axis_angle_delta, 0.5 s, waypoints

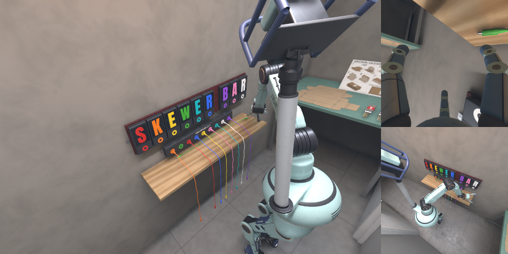R 478 -473 898, 50 -71 -50, 87 42 26, 142, tips 0 -82 147, 71 41 147, -71 41 147. Base. Camera -244 711 1661, 68 -47 -56, -62 -78 -10

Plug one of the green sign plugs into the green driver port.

position: -0.3 0.0 0.2; rotation: 0.55 -0.71 -0.45 1.2; gripper: 12.8; thumb: 0.0 1.2 0.0; index: -1.1 -0.6 0.0; middle: 1.0 -0.6 0.0
